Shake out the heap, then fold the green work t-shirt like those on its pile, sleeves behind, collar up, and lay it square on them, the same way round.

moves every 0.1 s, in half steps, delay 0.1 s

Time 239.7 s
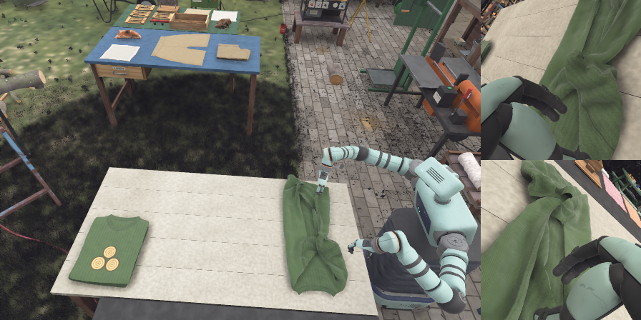C547 R618819493500600501458501409040t512513605i518565605m503566605e684801549 L640801395512599494588486454049t512491605i518430605m504430605e706783342

R510498508499506502500 L500502513501512503500
R512500509500506500500 L498504516501514503500
R514502509500506500500 L497504518502516501500i500501500
R517502513500508500500 L497506520502518501500
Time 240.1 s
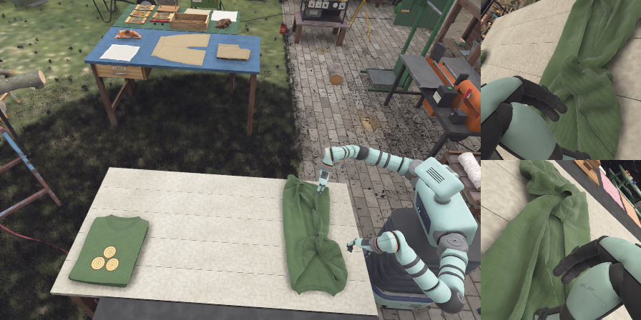C547 R620819495500600500456500410040t512513605i518565605m503566605e686802552 L639802397511599493584487448049t512491605i518430605m504430605e705785342

R518502515498510499500 L496508522503522503500t500497500i500502500m500501500
R518502515498510499500 L495510526503524503500t501493500i500504500m500502500
R518502515500510500500 L494510528504524501500t500499500i500501500m500501500
R519504518500510500500 L494510528504526501500m500501500
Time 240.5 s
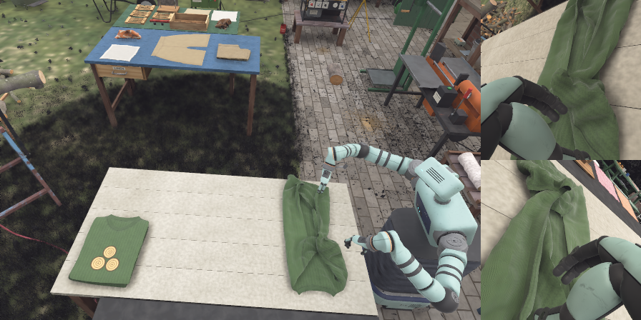C547 R623820497500600500449500414040t512513605i518565605m503566605e689803557 L638805402508599494575490435045t513489605i518432605m504430605e701787344

R521504517500510500500 L496510528503526503500t500502500
R521504517500512500500 L496512528503526503500
R521502517500512500500 L494512528503528503500i500501500m500501500
R521504517500512500500 L493512529504528501500
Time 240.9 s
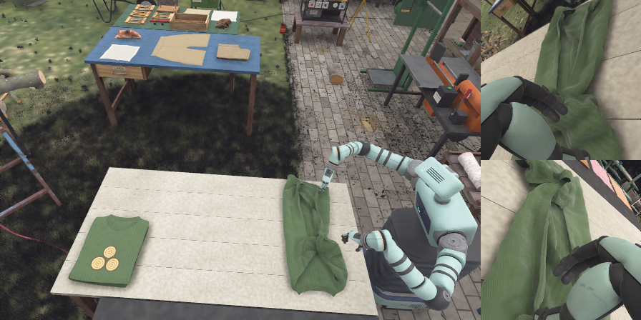C547 R627822501500600500442500418040t512513605i518565605m503566605e693804563 L636808408506600495561492421045t513489605i518432605m504431605e697791347

R521504517500512500500 L495512530504528501500t500498500i500502500
R520504516498510499500 L496512528503526503500t500493499i500504500m500502500
R520504516500510500500 L495510526503526503500t500498500i500501500m500501500
R520502514500510500500 L495510526503526503500t500501500m500501500
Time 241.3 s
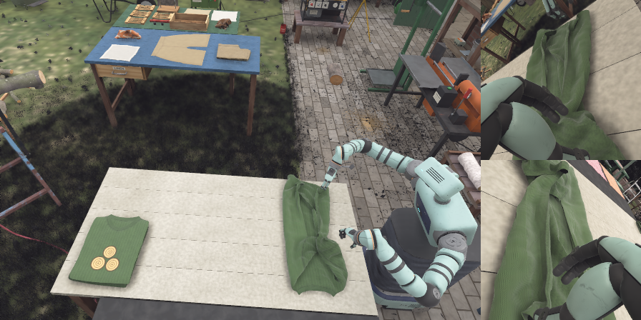C547 R631823505500600500435499424040t512513605i518565605m503566605e697804569 L634811414503600497543495410042t513488605i518434605m504432605e692795351

R518502513500510500500 L495510524503524503500t500502500m500501500
R516502515500510500500 L496508522502522501500
R515502512500508500500 L497508520502518501500
R515502510498506499500 L497506518503516503500
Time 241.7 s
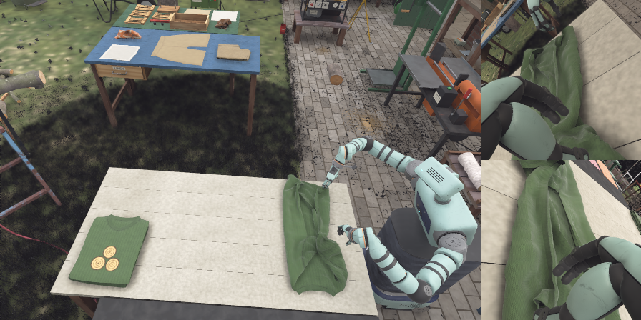C547 R635824508499600500429499429040t512513605i518565605m503566605e701804573 L632814420501600498525498403041t513487605i518434605m504434605e688798356

R512500509500506500500 L498504516501514503500
R510498508500506500500 L500504513502512501500
R507498505 L500502506502508501500
L501498503
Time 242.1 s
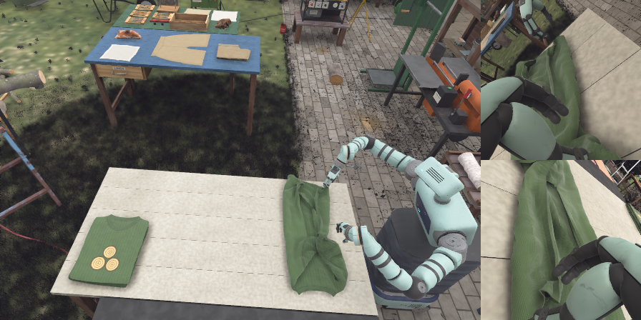C547 R637825510499600500426499433040t512513605i518565605m503566605e704804575 L631816423500600500514500401041t513487604i518434605m504434605e685800359

hold
hold
R504502500 L500504500
R504508501 L499512502
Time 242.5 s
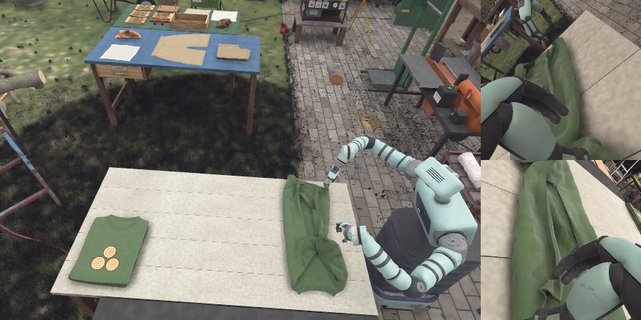C547 R637825510499600499426499433040t512513605i518565605m503566605e704804576 L631816424500600500512500401041t513487604i518434605m504434605e685801360

R501512503 L497520501
R501516503 L495526502
R504518501 L495530502
R504520501 L495532502
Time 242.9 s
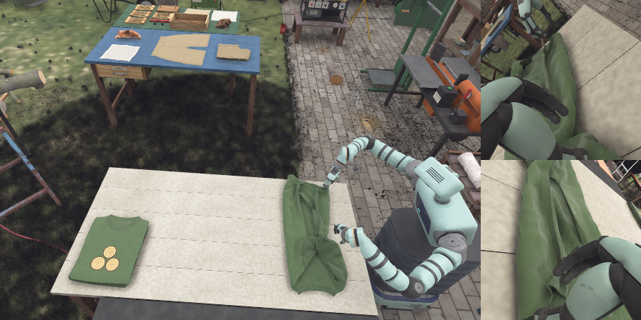C547 R637829511499600499426499433040t512513605i518565605m503566605e705805576 L630822424500600500512500401041t513487604i518434605m504434605e684803360

R503522503501500498500 L496534505
R503524503 L493536506
R501524503 L494536504
R501520503 L495534502
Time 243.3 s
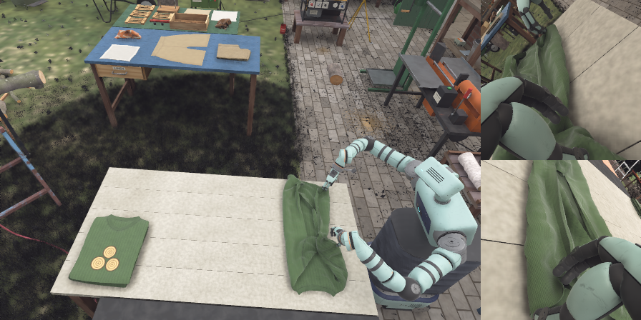C547 R637835511500600500426500433040t512513605i518565605m503566605e705808577 L628830425500600500513500401041t513487604i518434605m504434605e684808361

R503518503 L495532502
R504518501 L495528502
R502514501 L497520503
R502508501 L499514502
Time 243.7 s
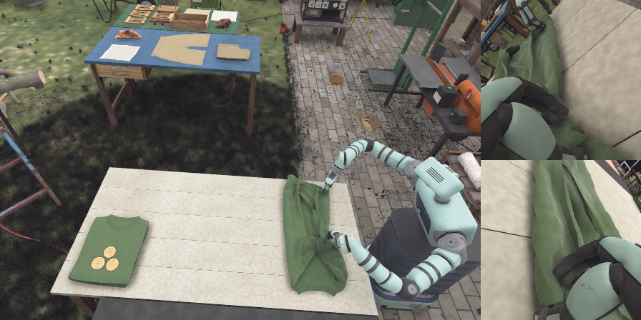C547 R637840512500600500426500433040t512513605i518565605m503566605e706810577 L627838426500600500513500401041t513487604i518434605m504434605e684812362

R502502501 L500508500
L502500501
R502498501
hold
hold
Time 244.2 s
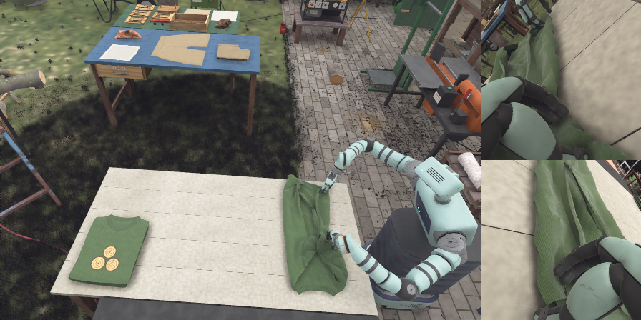C547 R637841512500600500426500433040t512513605i518565605m503566605e707811577 L626839426500600500513500401041t513487604i518434605m504434605e684814362

Ri499500500
hold
hold
Rm500500501
hold
R502500501
hold
Ri501500500
hold
R503500499
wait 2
R502502501t501501500m500499500
Rt501507499i500496500m500497499
R502500501t500504500i500497500m500496500
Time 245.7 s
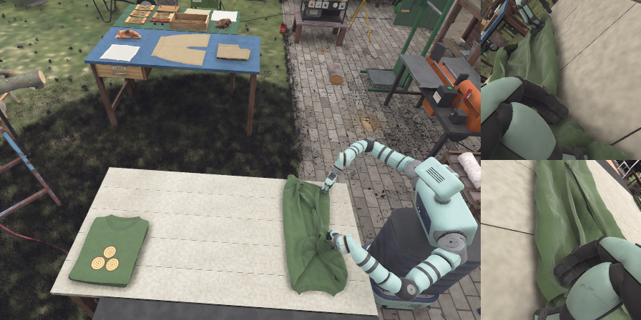C547 R637841512500600500426500433040t512513605i518566605m503565605e707811577 L626839426500600500513500401041t513487604i518434605m504434605e684814362

Rt501508499i500495499m500497499
Rt500499500i500499500m500500501
Rt500502500i500498500m500499500 Lt499499500
Rt501511498i499492499m500496500
R503502499t501520495i499487497m500493498
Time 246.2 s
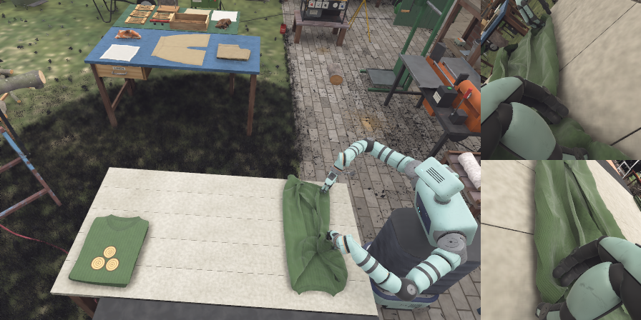C547 R637841512500600500426500433031t513518604i518562605m503563605e707812577 L626839426500600500513500401040t513487604i518434605m504434605e684814362

Rt501517495
Rt500507498i500494499m500495499
Rt500497502i500501501m500498501
Rt499493503i500503502 Lt501500500
R502500501
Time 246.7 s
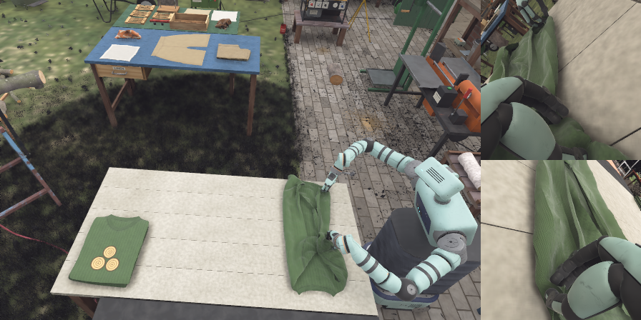C547 R637842512500600500426500433007t514534601i517551603m503556603e707812577 L626839426500600500513500401040t512487604i518434605m504434605e684814362

R502502501t499495502m500499501
hold
Rt500497501 Lt500501500
Ri501502501
Rt500497500i501503501m500500501
Rt500495501i501505501m500502501
Rt500494501i500505501m500503501
Ri500506501m500503501
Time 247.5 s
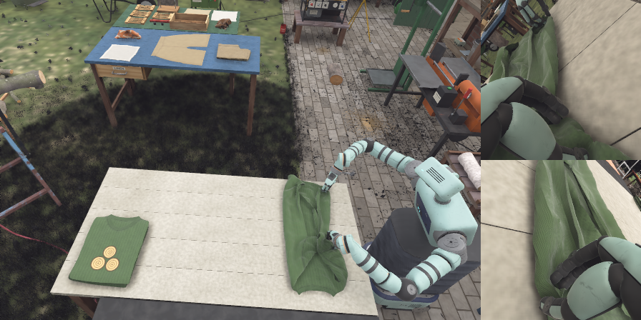C547 R637841512500600500426500433018t513524604i518554605m503556605e707812577 L626839426500600500513500401041t513487604i518434605m504434605e684814362

R502502501t500497500m500503501
Ri500505500m500503501
Ri500505500m500503501
Rt500502500i500503501m500501502
Ri500502501
R502500501t500504500i500499501m500498501
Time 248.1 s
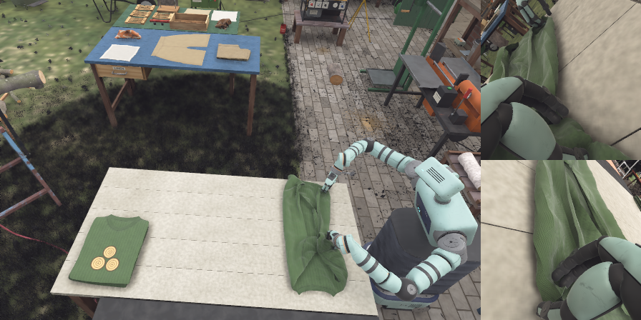C547 R638841512500600500426500433026t513520605i518558605m503558604e707812577 L626839426500600500513500401041t513487604i518434605m504434605e684814362

Rt500506499i500497499m500499500
Rt500501500i500499500
Rt500504499i500496499m500498500
R502502501t501509497i500493498m500497499
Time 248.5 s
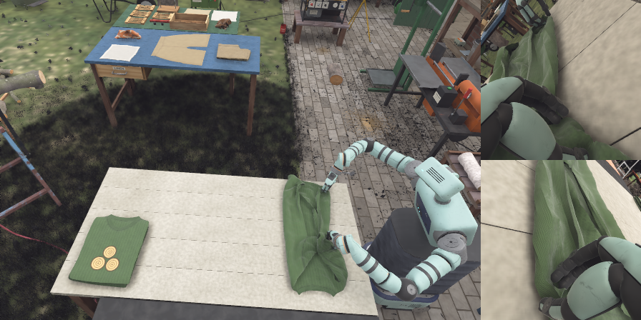C547 R637841512500600500426500433019t513524604i518556605m503556605e707812577 L626839426500600500513500401041t513487604i518434605m504434605e684814362

Rt502516495i500489497m500495499
Rt502520492i499487496m500493498
Rt503524488i499484493m500491497
Rt502518491i499487495m500492498 Lt500499500
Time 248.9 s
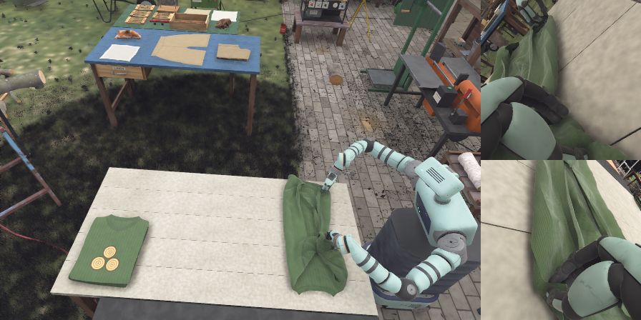C547 R637841512500600500426500433001t514536601i517548603m503552604e707812577 L626839426500600500513500401041t513487604i518434605m504434605e684814362

R503502499t502515493i500488496m500495499
Rt502512495i501490496
Rt501507498i501493498m501498500
R502502501t500504499i500495499m500499500 Lt500501500
Rt500500501i500497500m500500501
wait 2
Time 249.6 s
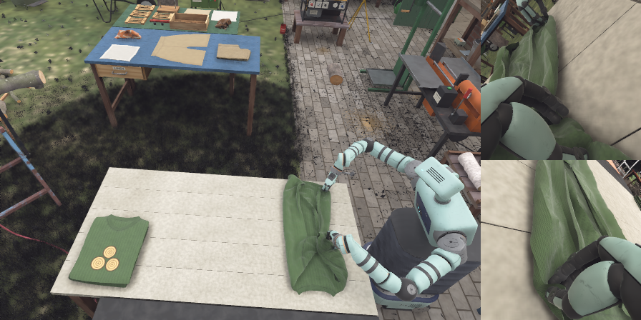C547 R637842512500600500426500433000t514535602i517547604m503549604e707812577 L626839426500600500513500401041t513487604i518434605m504434605e684814362

Rt500505498i500495498m500498500
Rt501513494i500490496m500496499
Rt503521489i499485493m501493497 Lt500499500
Rt505530481i499478488m501489495
Rt505531480
Ri502477487
Rm500490495
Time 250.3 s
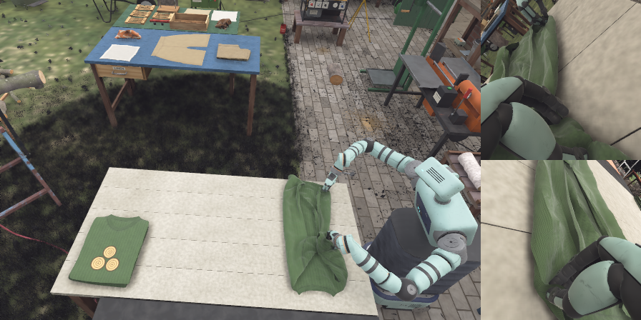C547 R637842512500600500426500433000t513537602i517547604m504546603e707812577 L626839426500600500513500401040t513487604i518434605m504434605e684814362

Rt505531480i499476487m500489495
hold
Lt500501500
Rt504532479
Ri498476486m499488494
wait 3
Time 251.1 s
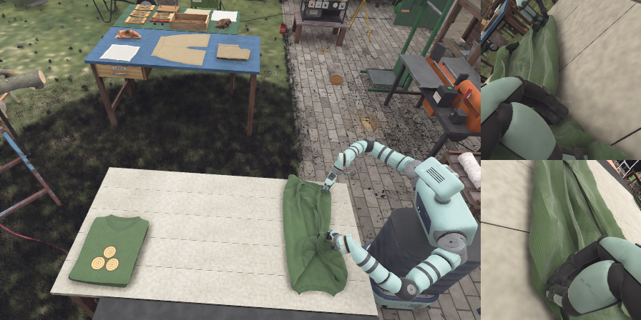C547 R637842512500600500426500433000t515537602i518546604m507546604e707812577 L626839426500600500513500401041t513488604i518434605m504434605e684814362

Rt504532478
Lt500498500i500502500m500502500
Lt500492499i500505499
Lt501482497i500512498m500506499
Lt502474493i499517496m500509498
Lt502479494m500509498
Lt501489497i500508499m500507499
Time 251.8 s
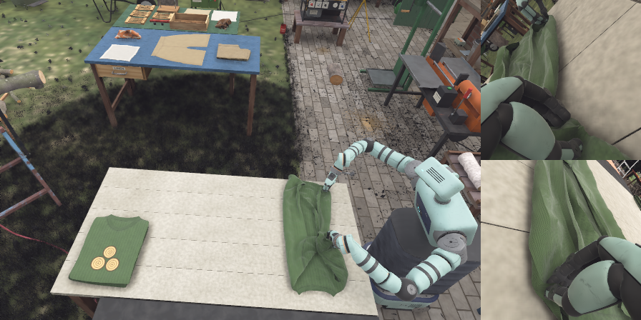C547 R637842512500600500426500433000t515537602i518546604m507546604e707812577 L626839426500600500513500401018t513473602i518445604m504439604e684814362

Lt500500501i500501501
Lt499504502i500499501m500501500
Lt499510503i500495501m500498501
Lt499514504i501491502m500496502
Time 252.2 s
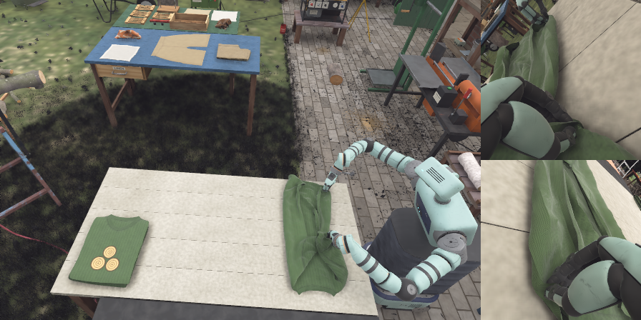C547 R637842512500600500426500433000t515537602i518546604m507546604e707812577 L626839426500600500513500401004t514465601i517450603m504446603e684814362

Lt499513503m500496502
Lm500497501
hold
hold
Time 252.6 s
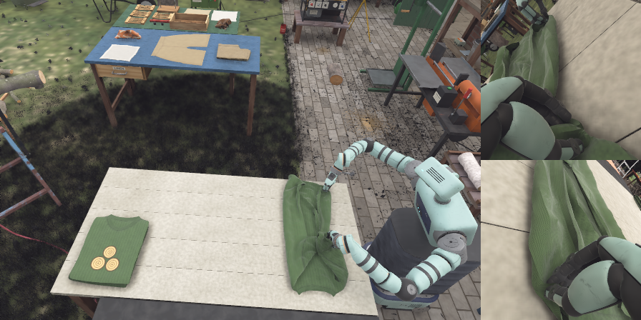C547 R637842512500600500426500433000t515537602i518546604m507546604e707812577 L626839426500600500513500401024t513479604i518442605m504442605e684814362

Lt500499500i500501500m500502500
Lt500495500m500501500
Lt501488498i499506499m500503499
Lt501482495i499510497m500505498
Lt501482494i499511497m500506498
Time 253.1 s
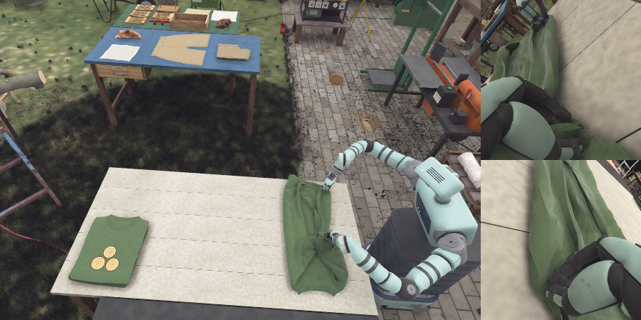C547 R637842512500600500426500433000t515537602i518546604m507546604e707812577 L626839426500600500513500401020t513476604i518443605m504443605e684814362

Lt501484493i500511496m500507498
Lt501488495i500508497m500506498
Lt502485493i500511496m500506498
Lt502484492i499513495m500505498
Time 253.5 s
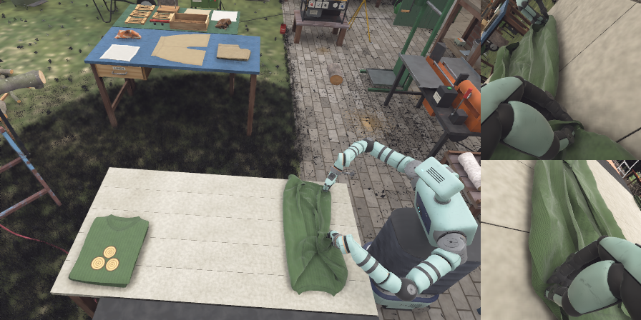C547 R637842512500600500426500433000t515537602i518546604m507546604e707812577 L626839426500600500513500401000t514462600i517451603m504450603e684814362

Lt503478487i499518492m500507497
Lt503476485i499520491m500508497
Lt504474484i499522490m501508497
Lt504474483m501508497
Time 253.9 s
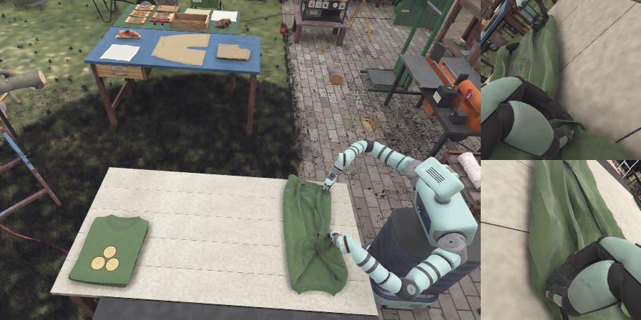C547 R637842512500600500426500433000t515537602i518546604m507546604e707812577 L626839426500600500513500401000t514461600i519451603m503453602e684814362

Lt505474483i498522489m501509497
Lt505473482i498523488m500510496
Li498523488
Lt505472481m500510495
Li499524487
hold
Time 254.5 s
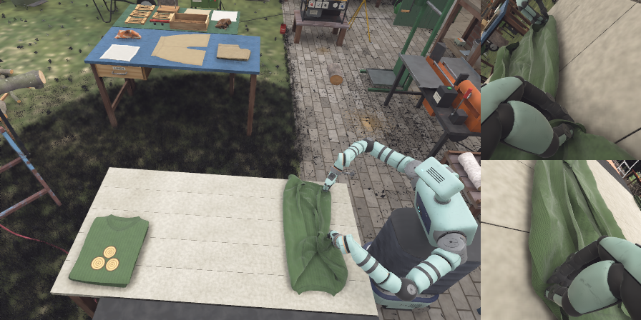C547 R637842512500600500426500433000t515537602i518546604m507546604e707812577 L626839426500600500513500401000t513460601i517452604m503455603e684814362

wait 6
Lm502510496
hold
R504502501 L504494500
L507488498t505472481i498525486
R503500503 L512482496500498500500m501511494
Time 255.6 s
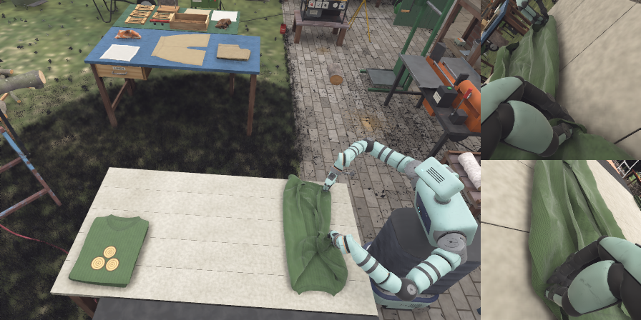C547 R637842512500600500426500433000t515537602i518546604m507546604e707812577 L626839426500600500513500401000t513459600i518452605m503455604e684814362

R502498507 L515476495
R503496508 L517472496t505472481
R503494508 L517470496500498500500
R503492508 L519468494
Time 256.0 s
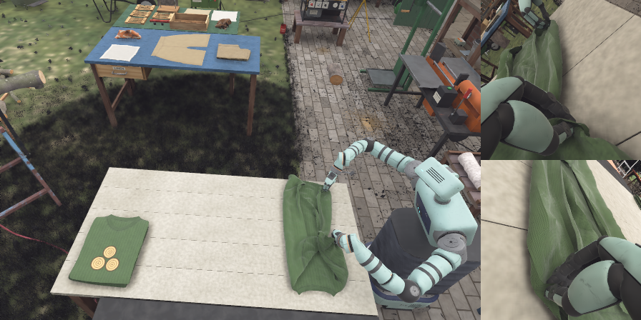C547 R638841513500600500426500433000t515537602i518546604m507546604e707811578 L629835425500600500514500401000t514459601i519452605m507454604e685811360

R503492510502500501500 L519468494500498500500
R502492507 L519470494
R502492507 L517474494500498500500
R502494505 L514478497
